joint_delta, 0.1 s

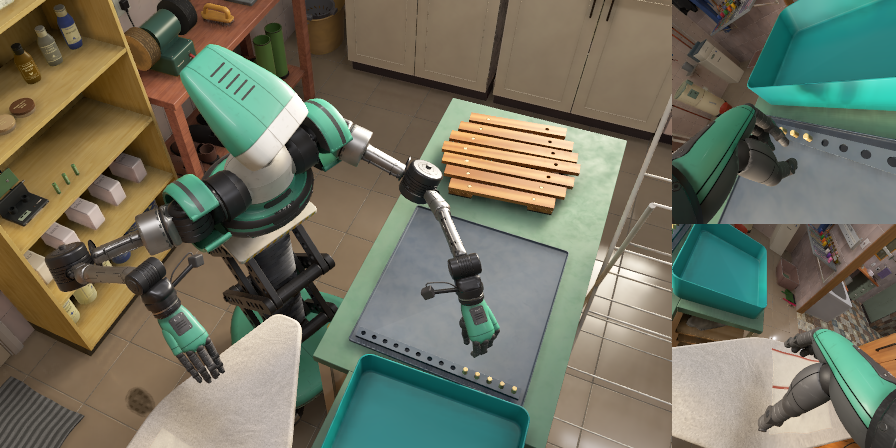R joints 106 110 -67 130 -85 82 -158, 346 -398 270, 0 0 -100, 100 0 0, 96, tips 15 -12 123, 21 106 124, 4 106 125, -12 107 122, -28 104 102. L joints 75 26 -59 68 56 -65 13, 676 117 80, -1 0 -100, -93 36 1, 9, tips 15 -30 124, 15 -64 125, 6 -44 74, -10 -40 66, -21 -39 60. Torso joints 262. Base. Camera 1050 -548 1449, -50 39 -77, 66 75 -6

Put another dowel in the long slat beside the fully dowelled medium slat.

R500500500501500500501500t500500500i500500500m500500500r500500500l500500500 L509447493439492520481499t500500500i500500500m500500500r499500500l501500500 B500500500
